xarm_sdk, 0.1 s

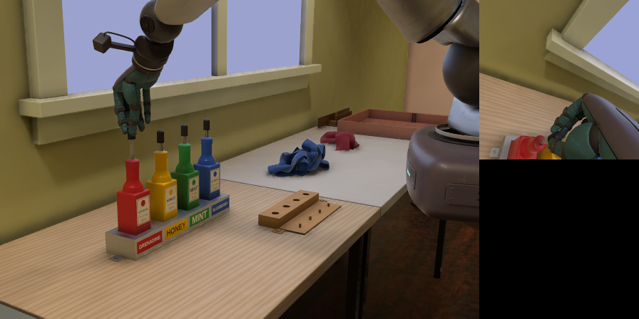R 687 -97 261, 0 0 -100, 79 -61 0, 7, tips 15 34 124, 21 55 126, 4 56 126, -13 49 122, -28 52 109. Base. Camera 190 869 458, 26 -94 -24, -96 -27 1
arm.set_servo_cartesian([687.4, -97.5, 261.5, -180.0, 0.0, 52.5])
arm.set_gripper_position(61)
arm.move_thumb(14.9, 34.1, 124.3)
arm.move_index(20.6, 55.4, 125.7)
arm.move_middle(3.6, 56.4, 125.7)
arm.move_ring(-12.9, 49.4, 122.0)
arm.move_little(-27.8, 51.9, 108.9)
base.move(0.0, 0.0, 0.0)

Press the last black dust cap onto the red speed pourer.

arm.set_servo_cartesian([688.1, -97.5, 254.7, -180.0, 0.0, 52.5])
arm.set_gripper_position(0)
arm.move_thumb(16.2, 46.5, 120.0)
arm.move_index(20.0, 47.5, 122.8)
arm.move_middle(4.7, 51.5, 123.5)
arm.move_ring(-12.9, 50.1, 122.0)
arm.move_little(-27.7, 51.8, 108.9)
base.move(0.1, 0.0, 0.0)
